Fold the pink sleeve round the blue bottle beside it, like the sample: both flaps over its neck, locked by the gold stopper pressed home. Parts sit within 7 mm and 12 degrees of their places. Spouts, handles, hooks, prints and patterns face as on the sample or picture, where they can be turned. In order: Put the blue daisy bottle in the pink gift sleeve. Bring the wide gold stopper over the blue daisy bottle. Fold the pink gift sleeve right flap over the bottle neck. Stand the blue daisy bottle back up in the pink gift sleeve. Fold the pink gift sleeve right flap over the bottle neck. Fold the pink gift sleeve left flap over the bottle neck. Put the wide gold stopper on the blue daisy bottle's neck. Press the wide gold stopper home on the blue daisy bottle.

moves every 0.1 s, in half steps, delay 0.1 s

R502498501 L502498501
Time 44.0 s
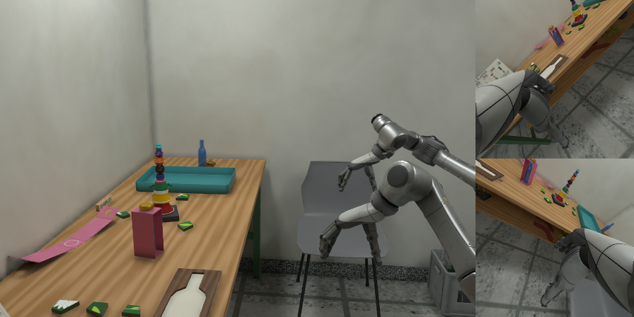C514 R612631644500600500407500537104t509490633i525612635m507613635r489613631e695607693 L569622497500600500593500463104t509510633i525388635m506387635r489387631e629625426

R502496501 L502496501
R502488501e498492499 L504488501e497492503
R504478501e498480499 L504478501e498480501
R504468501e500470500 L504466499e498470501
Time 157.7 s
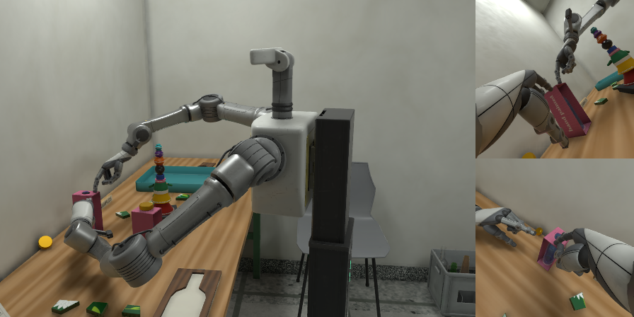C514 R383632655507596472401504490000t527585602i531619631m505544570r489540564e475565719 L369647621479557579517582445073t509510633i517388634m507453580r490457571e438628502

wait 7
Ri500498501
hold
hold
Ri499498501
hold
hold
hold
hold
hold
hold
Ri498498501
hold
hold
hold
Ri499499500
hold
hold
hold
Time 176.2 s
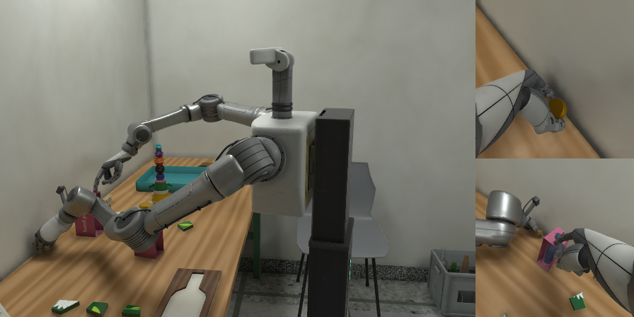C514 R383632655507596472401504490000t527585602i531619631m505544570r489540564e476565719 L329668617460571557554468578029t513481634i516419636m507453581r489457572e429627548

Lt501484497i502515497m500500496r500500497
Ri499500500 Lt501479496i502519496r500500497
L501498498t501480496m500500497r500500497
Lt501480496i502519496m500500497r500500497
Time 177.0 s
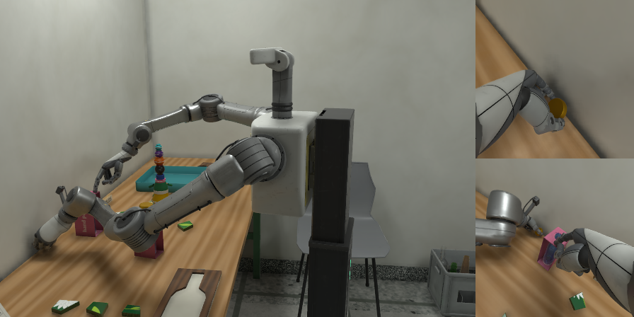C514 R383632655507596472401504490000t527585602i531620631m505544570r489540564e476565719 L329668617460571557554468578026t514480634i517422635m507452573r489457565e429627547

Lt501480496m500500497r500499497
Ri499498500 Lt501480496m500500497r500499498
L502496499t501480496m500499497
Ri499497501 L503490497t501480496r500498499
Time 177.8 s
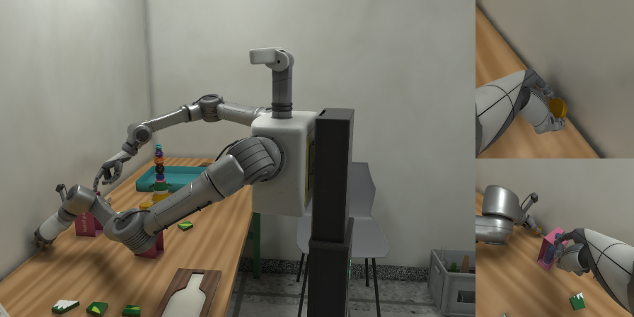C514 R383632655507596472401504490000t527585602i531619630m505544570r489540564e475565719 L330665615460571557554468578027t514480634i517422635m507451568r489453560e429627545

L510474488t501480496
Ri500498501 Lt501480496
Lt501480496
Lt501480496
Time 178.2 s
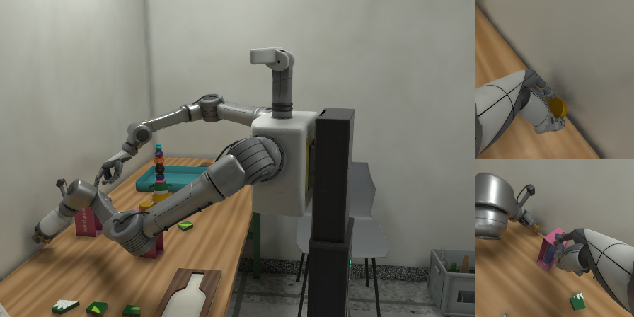C514 R383632655507596472401504490000t527585602i531618631m505544570r489540564e476565719 L331661613460571557554468578027t514480634i517422635m507451568r489453560e428627542

Lt501480496
L506490502498504501500t501480496
L510480507495512503500t501480496e491486493
L516468511491522504500t501480496
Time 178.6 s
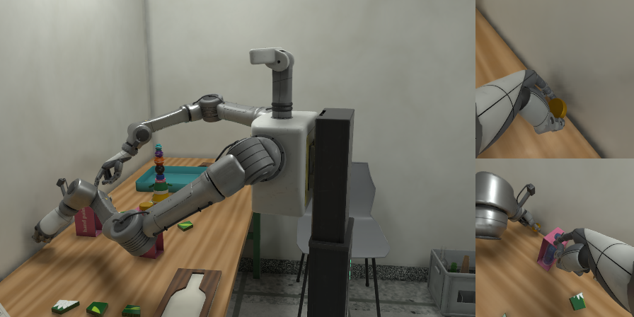C514 R383632655507596472401504490000t527585602i531618631m505544570r489540564e476565719 L332660614461572557556470577027t514480634i517422635m507451568r489453560e428627542

Ri499499500 L519458514488528505500t501480496
L522452517486532504500t501480496
L522452519484534504500t501480496
L522454519486534506500t501480496
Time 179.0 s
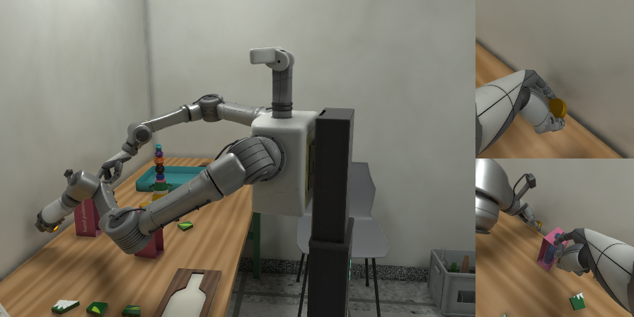C514 R383632655507596472401504490000t527585602i531618631m505544570r489540564e476565719 L336651617470576558572479566027t514480634i517422635m507451568r489453560e426623537

L521456521486534506500t501480496
L521454521486534506500t501480496e483466487
L521456521486534504500t501480496e482462489
Ri498499501 L520458518486532504500t501480496e484464491
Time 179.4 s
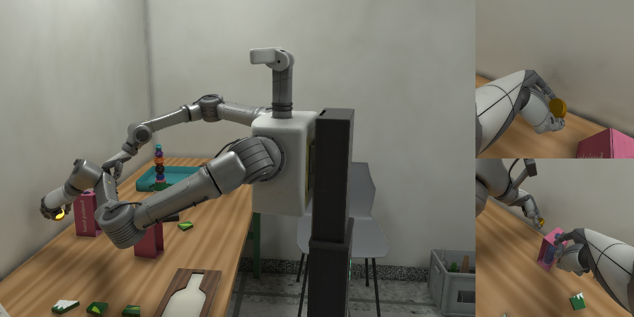C514 R383632655507596472401504490000t527585602i531618631m505544570r489540564e475565719 L341642622480581555587489547027t514480634i517422635m507451568r489453560e423617533

L519458520486532506500t501480496
L519462520486534506500t501480496
L521464522486534504500t501480496
L519464522486534504500t501480496
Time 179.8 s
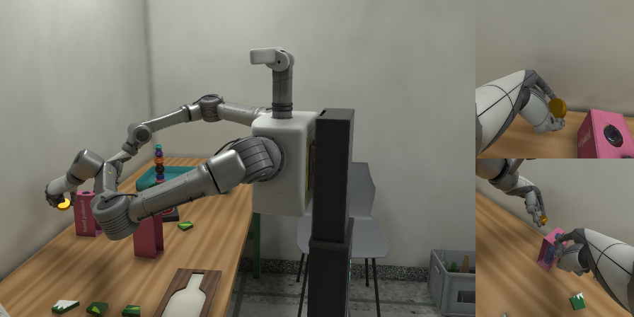C514 R383632655507596472401504490000t527585602i531619631m505544570r489540564e476565719 L345635626490586549597497525027t514480634i517422635m507451568r489453560e420610531

L519466520486534506500t501480496
Ri500499500 L519468522486532506500t501480496
L517472521486532506500t502480496
L516472523486534506500t502480496
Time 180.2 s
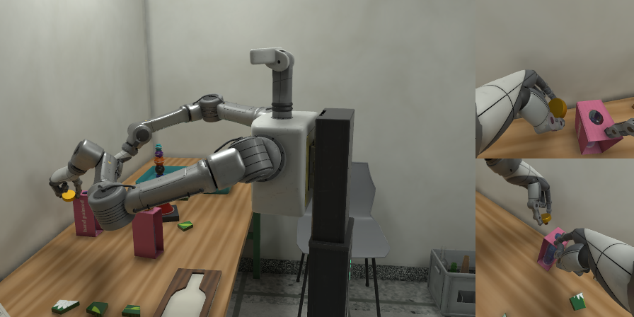C514 R383632655507596472401504490000t527585602i531619631m505544570r489540564e476565719 L349628631497591541600503501027t514480634i517422635m507451568r489453560e418603531

L517474521484534504500t502480496e488460513
Ri499499501 L516476523486532504500t502480496e489462516
L516478523486532506500t502480496e491466518
L516482523486534506500t502480496
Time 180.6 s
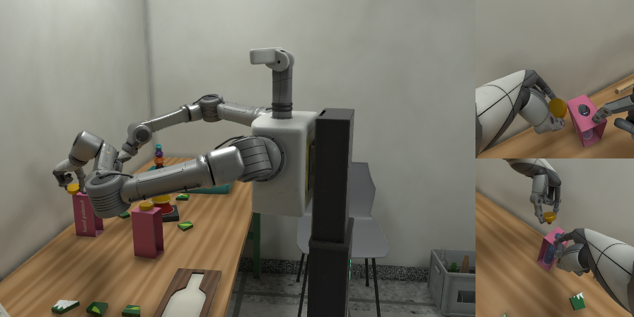C514 R383632655507596472401504490000t527585602i531619631m505544570r489540564e476565719 L353623635502595531597506476027t514480634i517422635m507451568r489453560e415595533

L514484523486534506500t502480496
Ri499499500 L514486525486532506500t502480496
L513490527486532506500t502480496
L512494524486534506500t502480496
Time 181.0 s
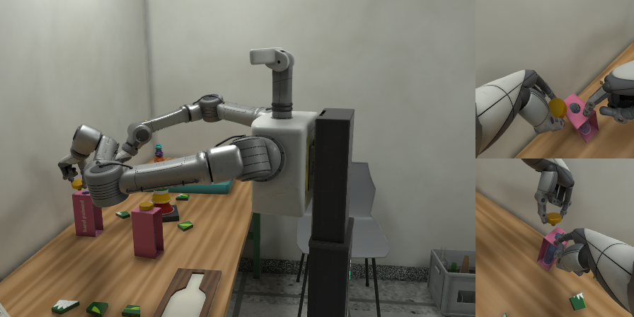C514 R383632655507596472401504490000t527585602i531619631m505544570r489540564e476565719 L356621640503598519587507452027t514480634i517422635m507451568r489453560e414589537

L512498524486534504500t502480496
L511502526486532504500t502480496
L509504527486532506500t502480496
Ri499498501 L508508523486530506500t502480496
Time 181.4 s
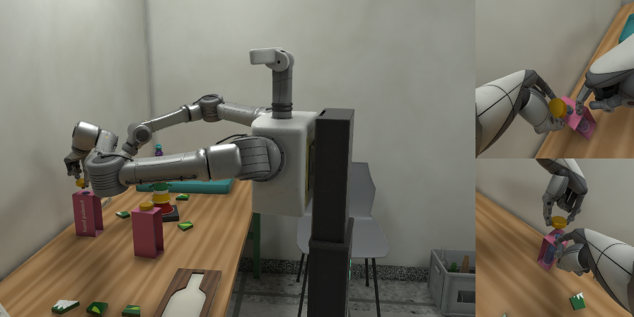C514 R383632655507596472401504490000t527585602i531619631m505544570r489540564e476565719 L357621645503600508573503431027t514480634i517422635m507451568r489453560e413584543

L507508519488524505500t502480496
L505506512493516502500t502480496
L503502505498508501500t502480496
Lt502480496
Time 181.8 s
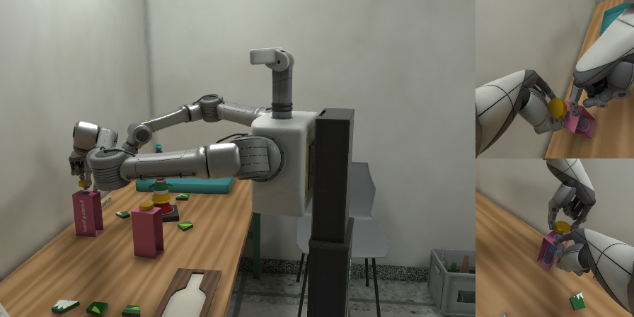C514 R383632655507596472401504490000t527585602i531619631m505544570r489540564e476565719 L358623649500600500561500420027t514480634i517422635m507451568r489453560e413582549

Ri499498500 Lt502480496
Lt502480496
Lt502480496
L502500499494500498500t502480496
L502500499492500500500t502480496
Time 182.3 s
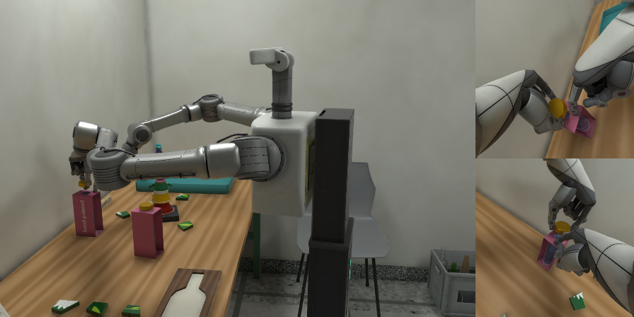C514 R383632655507596472401504490000t527585602i531619631m505544570r489540564e476565719 L358623649500600500560500420027t514480634i517422635m507451568r489453560e413582550

Ri499497501 L504500499492500500500t502480496
L504504499494500498500t502480496
Ri499497502 L502506499496500499500t502480496
Ri499497502 L501504496t502480496
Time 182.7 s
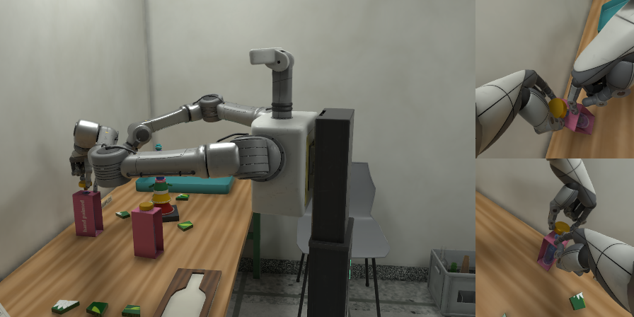C514 R383632655507596472401504490000t527585602i531619631m505544570r489540564e476565719 L358624649501600494560495420027t514480634i517422635m507451568r489453560e414581553

Lt502480496
Ri499498501 Lt502480496
Lt502480496
Lt502480496
Ri499499500 L502500499t502480496
L502502499t502480496
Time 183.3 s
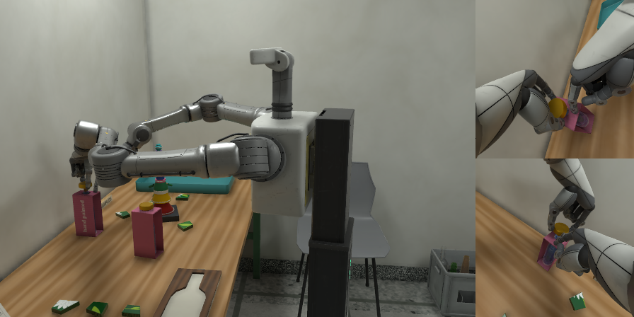C514 R383632655507596472401504490000t527585602i531618632m505544570r489540564e476565719 L358625649501600493560494420027t514480634i517422635m507451568r489453560e414581553

L502504499t502480496
Ri500498500 L501506498t502480496
L501508498t502480496
L502510499t502480496
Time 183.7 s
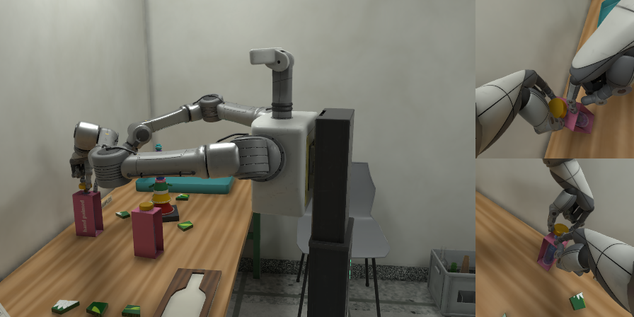C514 R383632655507596472401504490000t527585602i531619631m505544570r489540564e476565719 L358626649501600493560494420027t514480634i517422635m507451568r489453560e414582553

Ri499498501 L502508499t502480496e500498508
Ri499497501 L502508499t502480496e500498508
L502506499t502480496e502506507
Ri499498501 L502506499t502480496
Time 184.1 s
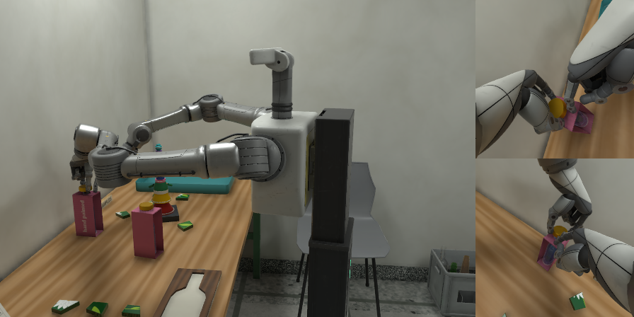C514 R383632655507596472401504490000t527585602i531618631m505544570r489540564e476565719 L358628649501600493560494420027t514480634i517422635m507451568r489453560e414582553

Ri499498501 Lt502480496
L503500497t502480496
Ri499499501 Lt502480496
Lt502480496
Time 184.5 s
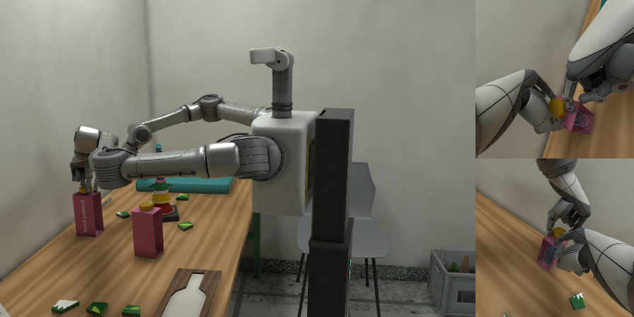C514 R383632655507596472401504490000t527585602i531618631m505544570r489540564e476565719 L358629649501600493560494420027t514480634i517422635m507451568r489453560e414583553

Lt502480496
Lt501490498i501510498
Lt500501500i500501500
L502500499i500499500
hold
Ri499499500 Lt500500499i500499500
Lt500501500i500499500
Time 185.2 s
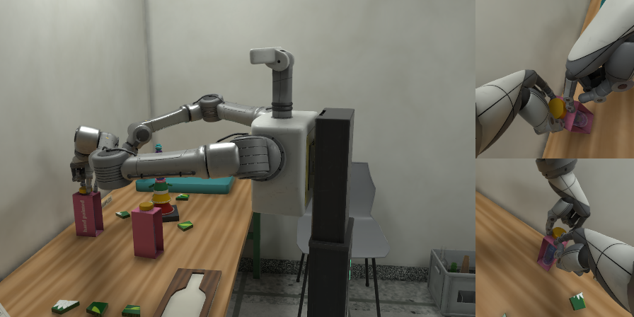C514 R383632655507596472401504490000t527585602i531618632m505544570r489540564e476565719 L358629649501600493560494420030t513482634i517420635m507451568r489453560e414583553

Ri498500500 Lt499504500i500496500
hold
Lt500501500i500497500m500501504r500502503
Lm500502507r500503507
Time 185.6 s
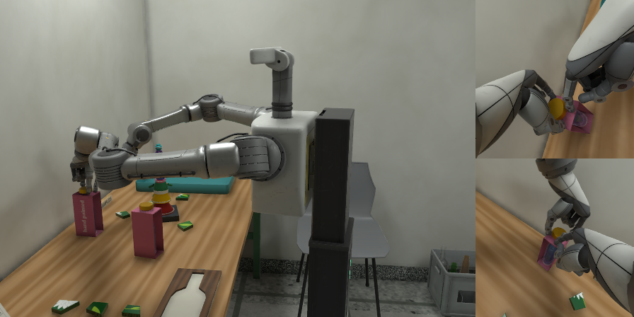C514 R383632655507596472401504490000t527585602i531619631m505544570r489540564e476565719 L358629649501600493560494420034t513484634i517417635m507451568r489453560e414583553

Ri499499500 Lm500502508r500503507
Li500499500m500500507r500501506
Lm500499505r500500504
Ri500499501
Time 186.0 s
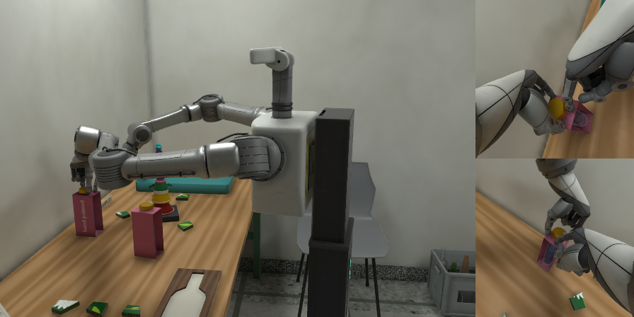C514 R383632655507596472401504490000t527585602i530619631m505544570r489540564e476565719 L358629649501600493560494420034t513484634i517415635m507454577r489457568e414583553

L501494498m500500502
Ri500498501 L501486498r500500501
L503480497502500501500
L503478497506500502500
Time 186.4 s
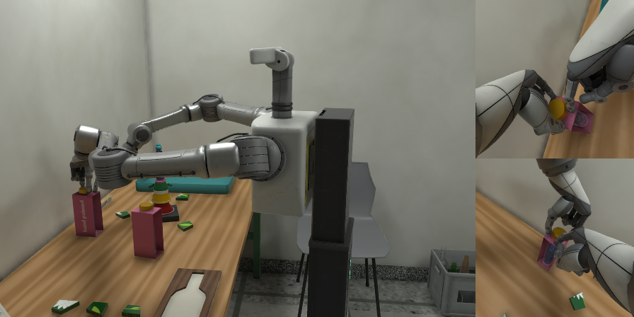C514 R383632655507596472401504490000t527585602i531619631m505544570r489540564e476565719 L358628649501600493560494420034t513484634i517415635m507453580r489457571e414582553

L502480494508500502500
L502484494508500500500
L502492494508500500500
L501496496
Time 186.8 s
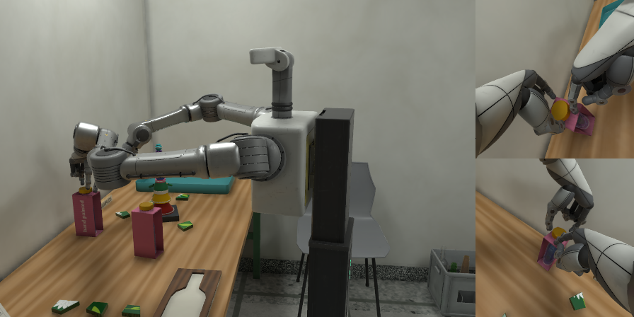C514 R383632655507596472401504490000t527585602i531619631m505544570r489540564e476565719 L358624648500600498560498420034t513484634i517415635m507453580r489457571e413582550

hold
hold
Ri499498500
Lt500497500i499503500
L502498499t501494500i500507500
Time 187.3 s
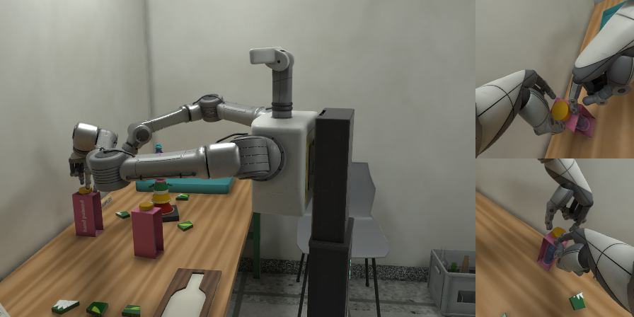C514 R383632655507596472401504490000t527585602i531619631m505544570r489540564e476565719 L358624648500600500560500420034t513484634i517415635m507453580r489457571e413582549

Ri499497501 Lt501491500i500510500
Lt501490500i500510500
Ri499496502 Lt501491500i500510500
Lt501492500i500511500
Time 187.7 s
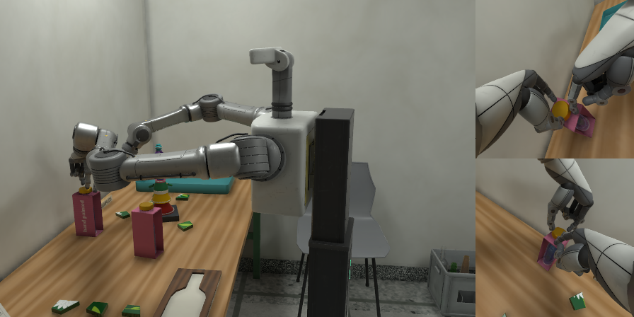C514 R383632655507596472401504490000t527585602i531619630m505544570r489540564e475565719 L358624648500600500560500420020t514476634i516425635m507453580r489457571e413582549

Ri499497502 Lt501491500i501511500
Lt501491501i500505500
Lt500497500
Ri499498500 Lt500492497i502512496m500500499r500500499
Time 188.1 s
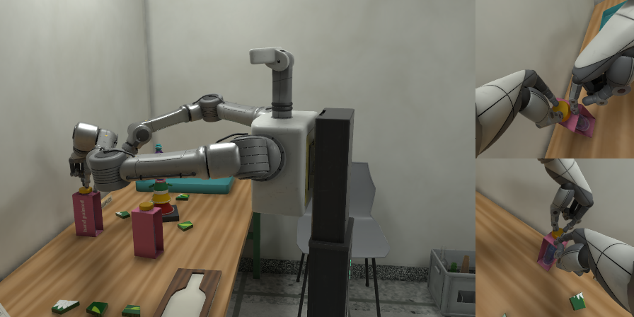C514 R383632655507596472401504490000t527585602i531618632m505544570r489540564e476565719 L358624648500600500560500420004t516465634i517437636m507453580r489457571e413582549

Ri499499500 Lt500499500i500502500m499500500r500500501
Ri499498500 Lt500498500i500502500r500500501
Lt501489496i502509496m500500498r500500498
Lt500501501i500498501m500500501r500500499
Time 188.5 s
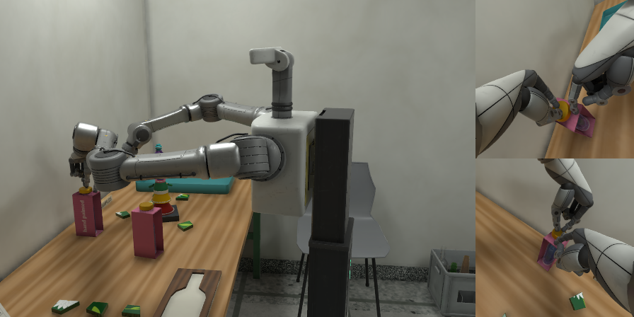C514 R383632655507596472401504490000t527585602i531619631m505544570r489540564e476565719 L358624648500600500560500420000t517461634i518441635m506453580r489457572e413582549

Ri499498501 Lt499501501i499498501m500500501
Lt499501500i499499500m500500499r500500499
Lt500501501i500497501m501500500r500500501
Lt500501501m500500501
Lm500500501
hold
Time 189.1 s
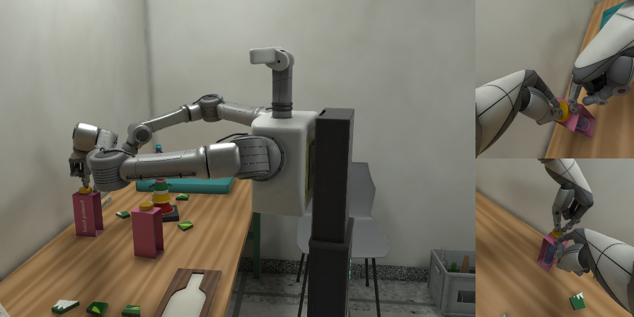C514 R383632655507596472401504490000t527585602i531619631m505544570r489540564e476565719 L358624648500600500560500420000t517460635i518439636m507453580r489457571e413582549

Li499500500
hold
hold
Ri500498501 L502500499
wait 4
L502500499
Ri499498501
